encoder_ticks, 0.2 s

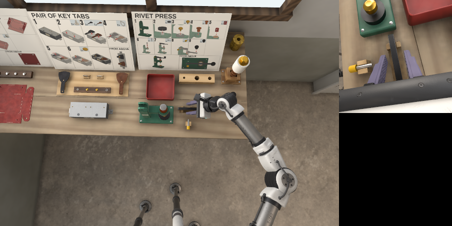R joints -22 80 -88 78 -69 66 -58, 406 598 33, -54 32 -78, 49 87 1, 36. Torso joints 600. Camera 230 450 1066, 8 16 -98, 89 -45 -1
1795,2953,1045,2933,1266,2794,1385,36,600

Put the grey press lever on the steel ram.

1794,2951,1043,2933,1263,2791,1386,36,600
